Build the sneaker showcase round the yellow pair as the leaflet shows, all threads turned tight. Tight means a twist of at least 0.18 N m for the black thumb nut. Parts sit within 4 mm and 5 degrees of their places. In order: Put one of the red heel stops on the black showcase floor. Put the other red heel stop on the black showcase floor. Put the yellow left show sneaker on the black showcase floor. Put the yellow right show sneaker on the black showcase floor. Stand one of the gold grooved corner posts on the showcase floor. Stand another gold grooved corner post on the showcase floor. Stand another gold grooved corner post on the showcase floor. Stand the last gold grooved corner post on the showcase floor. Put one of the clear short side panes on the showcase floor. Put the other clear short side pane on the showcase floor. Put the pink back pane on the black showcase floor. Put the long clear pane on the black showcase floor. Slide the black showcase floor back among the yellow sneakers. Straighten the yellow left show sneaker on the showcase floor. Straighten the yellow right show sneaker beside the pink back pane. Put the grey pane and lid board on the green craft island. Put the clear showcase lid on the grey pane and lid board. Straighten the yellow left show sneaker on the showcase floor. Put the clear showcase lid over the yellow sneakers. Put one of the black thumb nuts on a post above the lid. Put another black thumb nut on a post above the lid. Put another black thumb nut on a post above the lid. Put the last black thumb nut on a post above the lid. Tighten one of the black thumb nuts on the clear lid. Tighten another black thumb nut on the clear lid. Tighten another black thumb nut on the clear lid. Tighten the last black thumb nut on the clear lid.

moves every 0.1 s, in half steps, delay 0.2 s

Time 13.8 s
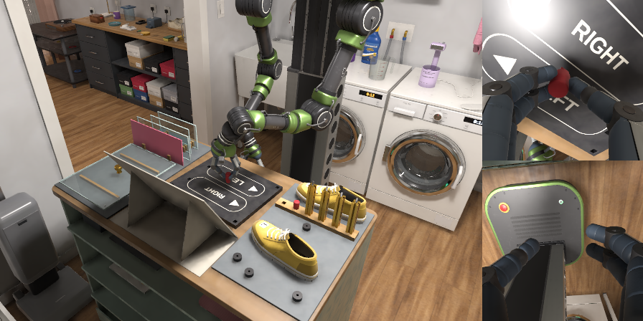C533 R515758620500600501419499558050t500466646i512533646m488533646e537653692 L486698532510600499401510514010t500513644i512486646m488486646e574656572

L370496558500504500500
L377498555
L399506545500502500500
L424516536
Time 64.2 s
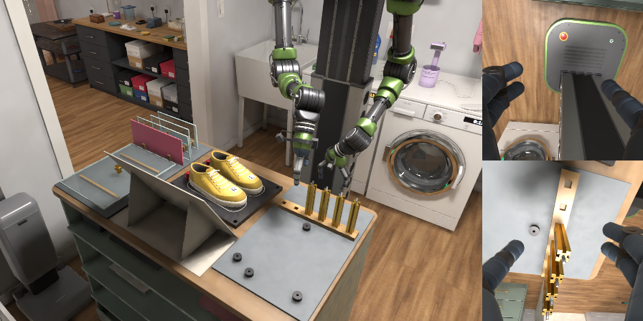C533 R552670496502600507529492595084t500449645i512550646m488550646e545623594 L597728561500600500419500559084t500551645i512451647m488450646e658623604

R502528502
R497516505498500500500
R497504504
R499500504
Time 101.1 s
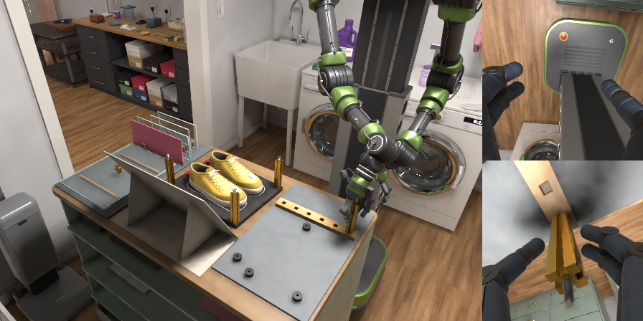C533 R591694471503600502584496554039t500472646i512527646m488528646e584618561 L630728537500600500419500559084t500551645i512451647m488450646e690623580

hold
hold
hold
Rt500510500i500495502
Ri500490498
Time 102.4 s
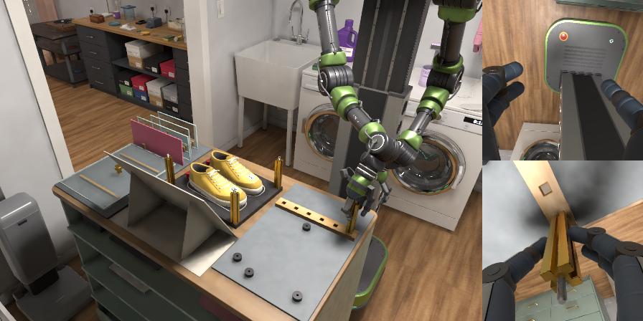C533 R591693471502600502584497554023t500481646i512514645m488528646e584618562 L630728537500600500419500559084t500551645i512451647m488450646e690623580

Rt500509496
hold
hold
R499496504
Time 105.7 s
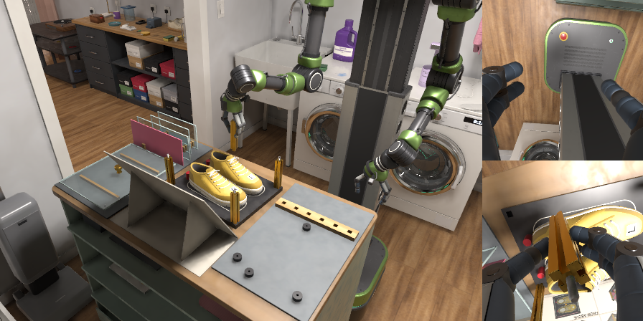C533 R492672567505600496567494426022t500483644i512515645m488528646e568633608 L629728537500600500419500559084t500551645i512451647m488450646e690623580

R413558580502528502500
R433562560502520502500
R463558533
R487548512
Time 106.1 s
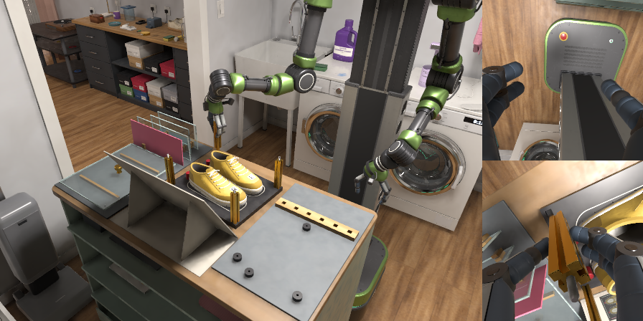C533 R475681583504600495551493414022t500483644i512515645m488528646e561633606 L629728537500600500419500559084t500551645i512451647m488450646e690623580

R502530500
R504514499500500502500
hold
hold
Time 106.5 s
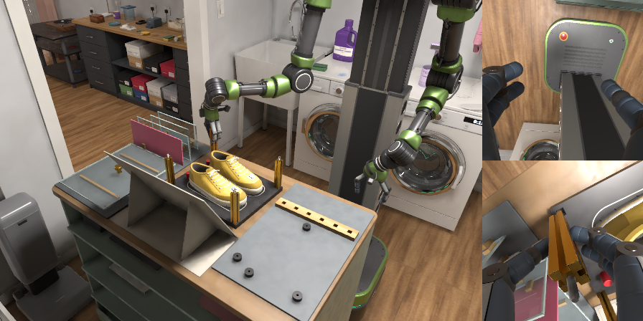C533 R472689585503600495549494413022t500483644i512515645m488528646e558632606 L629728537500600500419500559084t500551645i512451647m488450646e690623580

hold
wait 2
R502498498
hold
hold
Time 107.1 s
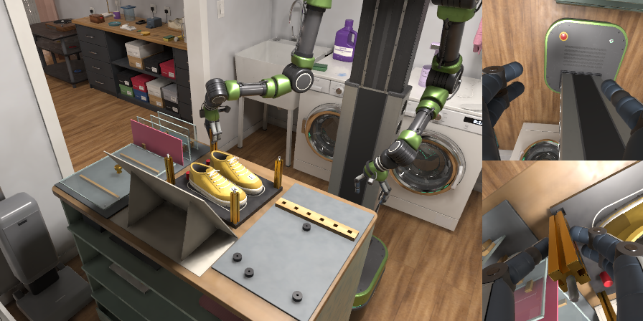C533 R472690585503600495549494413022t500483644i512515645m488528646e558632606 L629728537501600500419500559084t500551645i512451647m488450646e690623580

hold
R507500504496504499500
R511500504492508498500
R511502504493508496500
R505502503
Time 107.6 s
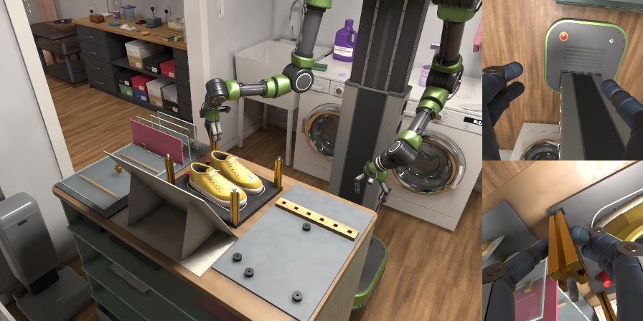C533 R472690585503600494548494413022t500483644i512515645m488528646e559632606 L629728537500600500419500559084t500551645i512451647m488450646e690623580

R502506500
R500512500
R502516500
R502516500
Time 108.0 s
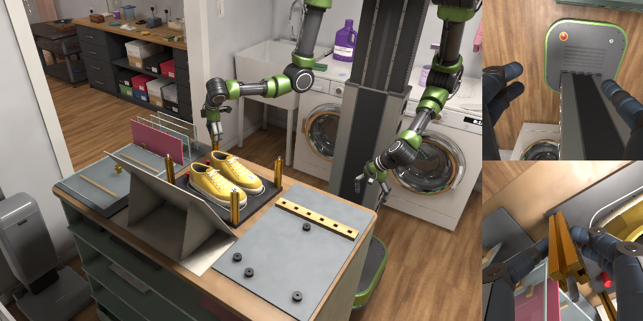C533 R473691585504599491545490411022t500483644i512515645m488528646e559632606 L629728537500600500419500559084t500551645i512451647m488450646e690623580

R502514500
R502510500
R502506500
hold
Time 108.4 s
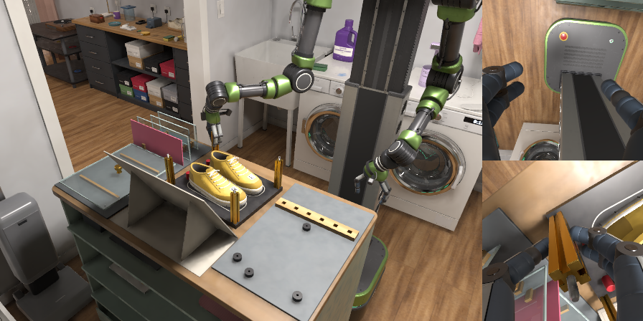C533 R473694585504599491545490411022t500483644i512515645m488528646e559632606 L629728537500600500419500559084t500551645i512451647m488450646e690623580

hold
hold
R502496500t500500501i500495499
Rt500500501i500499500
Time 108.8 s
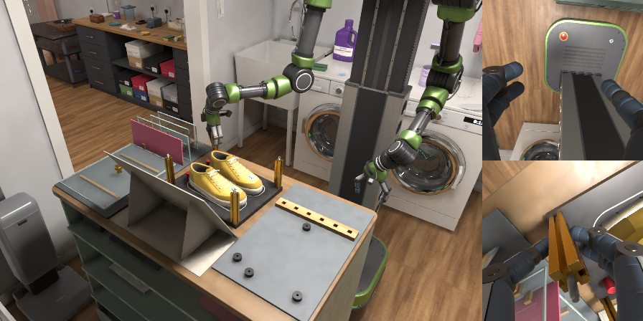C533 R473695585504600491545490411022t500483644i512515645m488528646e559632606 L629728537500600500419500559084t500551645i512451647m488450646e690623580

R502496500t500499500i500501500m500502500
R502496500t500498499i500503500m500503500
Rt500497499i500504500m500505500
R502494500t500492500i500509500m500505500
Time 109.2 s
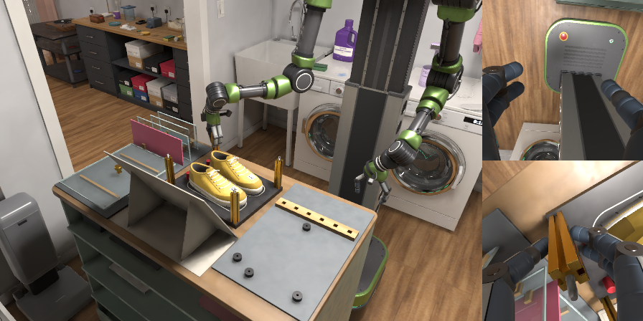C533 R473695585504600491545490411024t500481645i512516646m488528646e559632606 L629728537500600500419500559084t500551645i512451647m488450646e690623580

R502484500m500501500
R502466502i500506500m500498500
R502438500t500497500m500495500
R502412500i500502500
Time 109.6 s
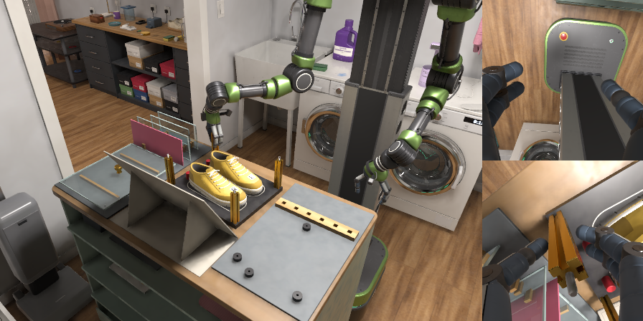C533 R473694585504599491545490411035t500476645i512522646m488532646e559632606 L629728537500600500419500559084t500551645i512451647m488450646e690623580

R505394497500498502500
R504392499
R478426520498516500500
R444466546498538498500
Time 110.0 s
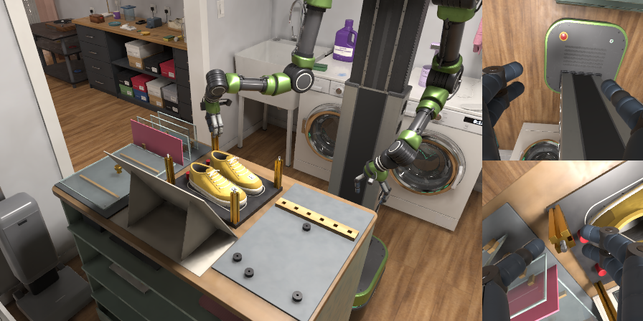C533 R473680585504600491545490411039t500472645i512527646m488528646e559632606 L629728537500600500419500559084t500551645i512451647m488450646e690623580

R410502574496560497500
R390518590496572497500
R382524599496580499500
R382524603498582500500
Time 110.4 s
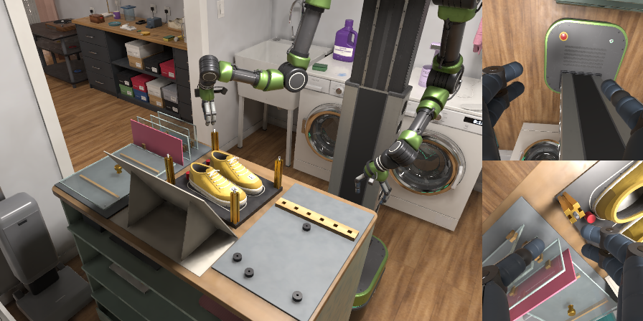C533 R465671591502599489528489405039t500472645i512527646m488528646e550631605 L630728537500600500419500559084t500551645i512451647m488450646e690623580

R384518603498584502500
R386512600498582502500
R401506588498574502500
R420506572498560502500
